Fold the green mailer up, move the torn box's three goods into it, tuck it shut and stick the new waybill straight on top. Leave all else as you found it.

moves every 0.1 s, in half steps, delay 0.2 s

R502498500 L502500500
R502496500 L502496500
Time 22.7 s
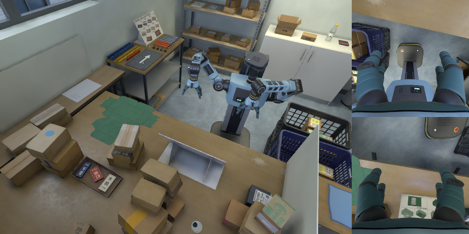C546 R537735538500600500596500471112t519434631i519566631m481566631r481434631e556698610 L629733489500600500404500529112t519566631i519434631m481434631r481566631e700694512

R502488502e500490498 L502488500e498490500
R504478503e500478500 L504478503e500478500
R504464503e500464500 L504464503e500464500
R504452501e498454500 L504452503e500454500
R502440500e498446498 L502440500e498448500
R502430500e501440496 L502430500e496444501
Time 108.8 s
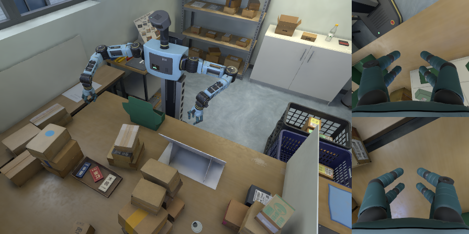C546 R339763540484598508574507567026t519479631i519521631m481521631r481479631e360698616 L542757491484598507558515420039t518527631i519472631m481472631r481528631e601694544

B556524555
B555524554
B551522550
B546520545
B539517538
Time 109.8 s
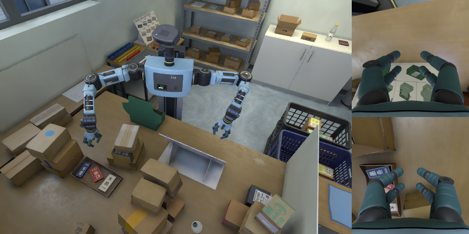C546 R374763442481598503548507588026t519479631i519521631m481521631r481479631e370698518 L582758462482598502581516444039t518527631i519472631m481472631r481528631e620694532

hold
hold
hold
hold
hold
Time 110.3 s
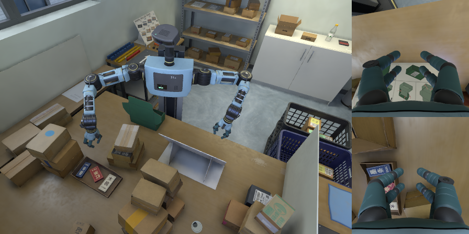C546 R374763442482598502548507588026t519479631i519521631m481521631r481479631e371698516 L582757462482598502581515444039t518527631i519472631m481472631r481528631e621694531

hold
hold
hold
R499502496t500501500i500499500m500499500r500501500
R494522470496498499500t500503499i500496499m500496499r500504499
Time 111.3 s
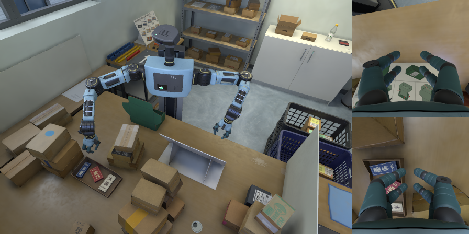C546 R372770433482598499547509588015t519483630i519514629m481514630r481486629e373700509 L582757462482598502581515444039t518527631i519472631m481472631r481528631e621694531

R489582483
R495572497
R498548500
hold
hold
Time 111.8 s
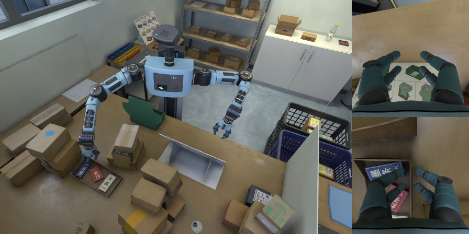C546 R369786426483598497546511588022t519481631i519519631m481518631r481481631e380708501 L582757462482598502581515444039t518527631i519472631m481472631r481528631e621694531

R500502502t500505500i500495500m500495500r500505500
hold
Rt500505500i500495500m500495500r500505500
Rt500505500i500495500m500495500r500505500
Rt500505500i500495500m500495500r500505500
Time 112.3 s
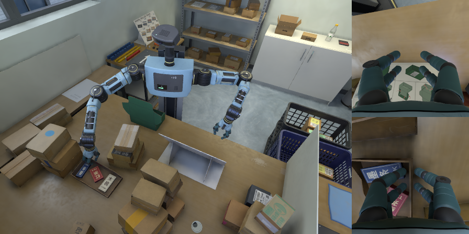C546 R369788425482598496546512588014t519485631i519515631m481515631r481485631e381709500 L582757462482598502581516444039t518527631i519472631m481472631r481528631e621694531

Rt500505500i500495500m500495500r500505500
Rt500505500i500495500m500495500r500505500
Rt500505500i500495500m500500499r500505500
R502498502500502500500t500501500i500499500m500501500r500505500
R513498505505512497500t500505497i500492496m500490496r500507496
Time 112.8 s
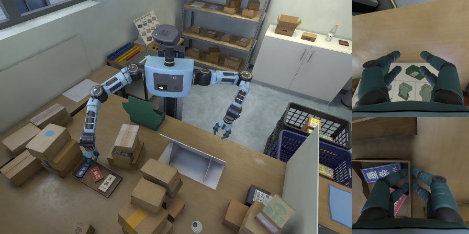C546 R369788425482598496546512588001t519492631i519509631m481510632r481492631e381709500 L582757462482598502581516444039t518527631i519472631m481472631r481528631e621694531

R525500509512522492500t500510494i500483491m500482492r500514492
R534498513517528489500t500514492i500477487m500476488r500520488
R536498514519532488500i500479488m500478488r500519489
R536498515519534486500
R534498515520534484500
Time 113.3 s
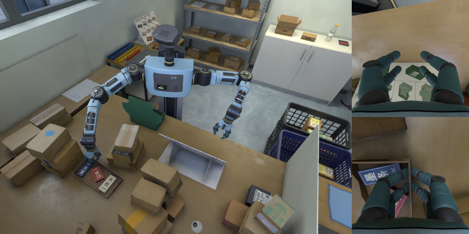C546 R373788427486599504556504583000t519493630i519507630m481508631r481494630e383709498 L582757462482598502581516444039t518527631i519472631m481472631r481528631e621694531

R531498517520534484500
R527498516518532483500
R520498512513524486500
R511498508
hold
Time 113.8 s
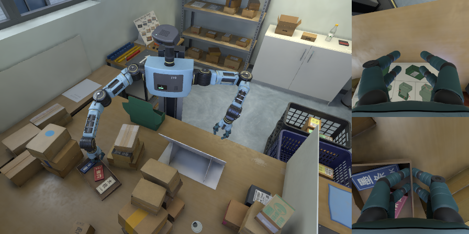C546 R380788430500598519572487568000t519494630i519507631m481508631r481495630e388711493 L582757462482598502581516444039t518527631i519472631m481472631r481528631e621694531

hold
hold
R505500507505514495500
R512500513509526487500
R516500520512536482500
R520498522515538479500
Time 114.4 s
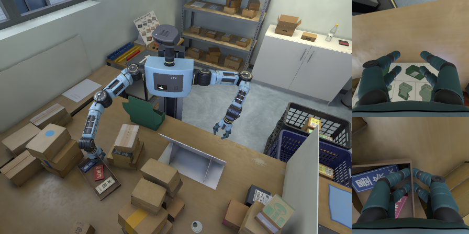C546 R381788430504598521575483564000t519494630i519507631m481508631r481495630e390712491 L582757462482598502581516444039t518527631i519472631m481472631r481528631e621694531

R521498527515538477500
R523500529513538474500
R520500533512538472500t500512495m500477487r500517491
R517500534510540473500
R512500539507540475500e466506536
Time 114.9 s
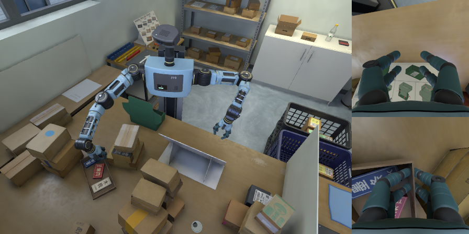C546 R385788434523594527585467541000t519494629i519508631m481509631r481495630e391713491 L582757462482598502581516444039t518527631i519472631m481472631r481528631e621694531

R507500544506538479500
R503500556503538486500
R501498564501536494500
R504496572500532502500
R507496577499526506500
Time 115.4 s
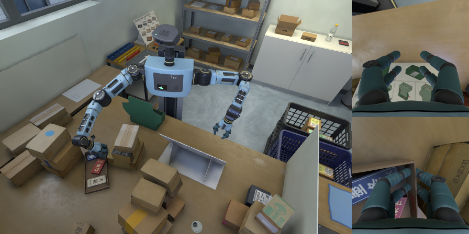C546 R388788442543587522587453516000t519495629i519509631m481509632r481495630e384715499 L582757462482598502581516444039t518527631i519472631m481472631r481528631e621694531

R509496584498522510500t500510495i500477486m500475485r500516491
R510496590500518512500
R510496598499514516500
R509496604501508516500
R506496609500504518500
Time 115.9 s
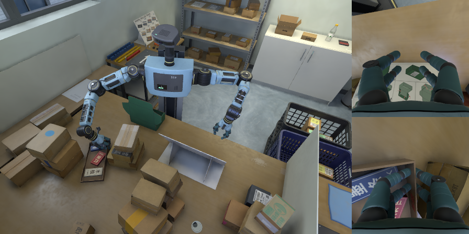C546 R389788456542590514591458500000t519495629i519508631m481509632r481495629e372709519 L582757462482598502581516444039t518527631i519472631m481472631r481528631e621694531

R504496609501500516500
R498498610501496516500
R494498609501492515500
R490498608501488515500
R488498610501486515500
